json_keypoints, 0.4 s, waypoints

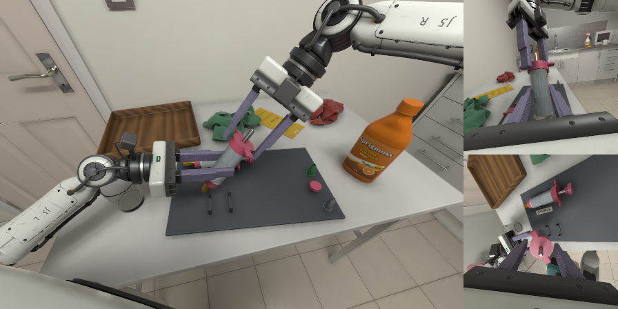R 440 68 1098, -28 50 -82, -14 -87 -48, 69. L 421 101 1042, 46 -87 -18, -88 -47 2, 44. Base. Head 14 45. Camera 149 20 1359, 68 17 -71, 24 -97 0
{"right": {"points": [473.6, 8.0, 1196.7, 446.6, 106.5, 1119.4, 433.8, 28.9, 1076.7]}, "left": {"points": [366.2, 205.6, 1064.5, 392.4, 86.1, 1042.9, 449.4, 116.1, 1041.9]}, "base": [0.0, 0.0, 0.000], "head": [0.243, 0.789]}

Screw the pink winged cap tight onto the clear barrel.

{"right": {"points": [493.4, -35.1, 1246.2, 464.8, 54.0, 1162.5, 458.4, -10.7, 1128.2]}, "left": {"points": [366.2, 205.7, 1064.8, 396.6, 88.4, 1043.5, 445.1, 113.8, 1042.7]}, "base": [-0.2, 0.0, 0.000]}
